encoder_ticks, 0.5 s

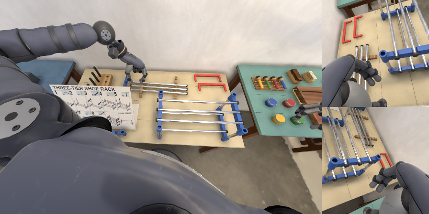R joints 43 79 -39 95 112 -73 -56, 470 -400 343, 0 0 -100, 42 91 0, 36, tips 15 21 124, 24 72 126, 6 72 125, -10 40 66, -21 40 60. L joints 82 81 -91 117 102 -60 -12, 395 294 301, -31 0 -95, -65 73 21, 32, tips 15 -23 124, 23 -70 125, 6 -70 125, -10 -40 66, -21 -39 59. Torso joints 760. Base. Head 25 63. Camera 107 27 751, 41 19 -89, 42 -91 0
2532,2945,1605,3130,3327,1218,1406,36,15,21,124,24,72,126,6,72,125,-10,40,66,-21,40,60,2980,2971,1008,3383,3214,1361,1915,32,15,-23,124,23,-70,125,6,-70,125,-10,-40,66,-21,-39,59,760,0,0,2048,2333,2765

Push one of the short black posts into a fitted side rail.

2533,2943,1605,3129,3326,1216,1406,36,15,20,124,24,72,126,5,72,125,-10,40,66,-21,40,59,2938,3068,1003,3338,3082,1408,2176,32,15,-24,124,24,-71,126,6,-70,125,-10,-40,66,-21,-39,59,760,0,0,2048,2333,2765
